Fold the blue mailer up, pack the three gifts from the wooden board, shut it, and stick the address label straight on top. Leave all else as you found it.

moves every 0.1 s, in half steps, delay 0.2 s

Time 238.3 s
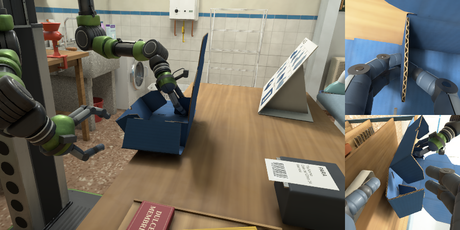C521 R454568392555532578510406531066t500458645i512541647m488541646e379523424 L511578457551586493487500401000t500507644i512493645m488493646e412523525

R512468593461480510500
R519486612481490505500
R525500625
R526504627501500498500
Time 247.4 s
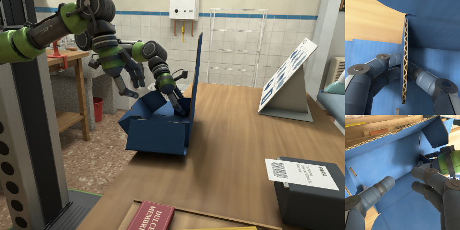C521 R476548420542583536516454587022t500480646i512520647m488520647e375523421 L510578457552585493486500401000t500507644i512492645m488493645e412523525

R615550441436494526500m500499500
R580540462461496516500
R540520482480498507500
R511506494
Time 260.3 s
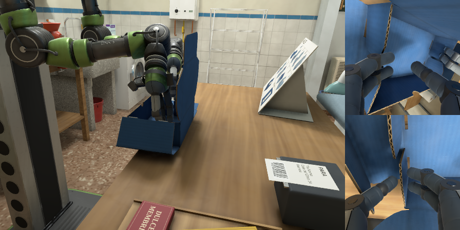C521 R495567402518597481525514596014t500484645i512515647m488515646e403520422 L501562452500579438499438421024t500521645i512480646m488480647e418523525

R495452502
R486414497503502497500t500495500i500505500m500505500
R463402479516506487500t500487500i500513500m500513500
R442416457531510476500t500484500i500516500m500517500
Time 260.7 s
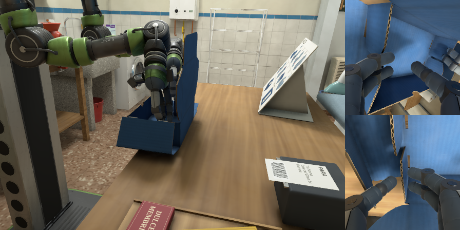C521 R494563402518596481525514596016t500483645i512516647m488516647e403520422 L501562452500579438499438421024t500521645i512480647m488480647e418523525

R425446439554516462500m500513500 Li500493502m500493502
R422472431571520453500
R425498430582522447500
R428512432586522449500
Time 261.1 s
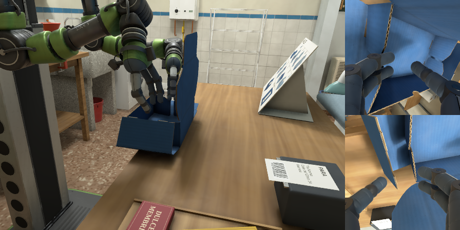C521 R485549395534594502531487594047t500467646i512531647m488532647e393522420 L501562453500579438499438421024t500521645i512480647m488480647e418523525

R431522435589520452500 Li500494501m500493501
R434528439590516455500
R438540445591512457500
R443556455593510458500
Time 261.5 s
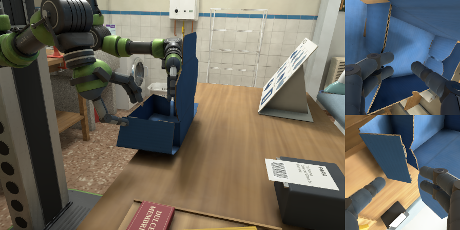C521 R473551384562568540530433568050t500466646i512533647m488533647e377523423 L501562452500579438499438421024t500521645i512479647m488480647e418523525

R455568473591504462500
R469578492586500464500
R481586505575498470500
R484596513559496477500 Li500495501
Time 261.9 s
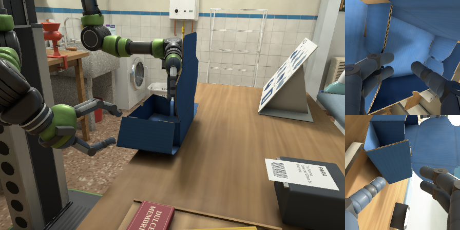C521 R464561378575520563510402519050t500466646i512533647m488533647e380523422 L501562452500579438500438421024t500521645i512480647m488480647e418523525

R494582521541496484500
R509548530523498492500
R525514538
R537496541
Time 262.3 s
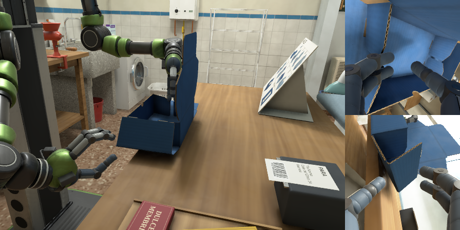C521 R462575380574486565495401484050t500466646i512533647m488533647e387522408 L501562452500579438500438421024t500521645i512480646m488480647e418523525

R533494535
R521494522
R507498509
hold
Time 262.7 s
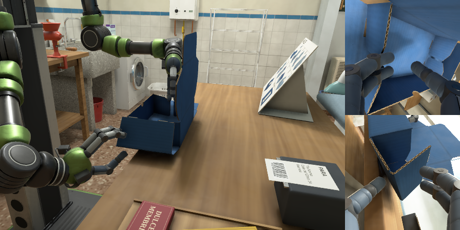C521 R468575386574484565495402482050t500466646i512533647m488533647e387522409 L501562452500579438499438421024t500521645i512480646m488480647e418523525

hold
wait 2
R498498504
hold
hold
